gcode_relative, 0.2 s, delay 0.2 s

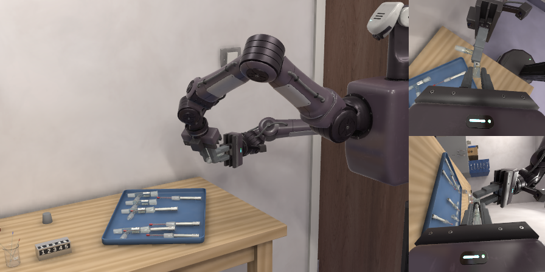R 450 372 149, -34 94 0, 0 0 100, 15. L 428 403 155, 26 -46 -85, -87 -50 0, 18. Camera -916 1176 633, 84 -47 -25, -50 -87 -3

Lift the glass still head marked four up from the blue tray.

T1 G91 G1 X0.0 Y0.0 Z0.0 A0.0 B0.0 C0.0 S0.0
T2 G91 G1 X0.0 Y0.0 Z0.0 A0.0 B0.0 C0.0 S34.4
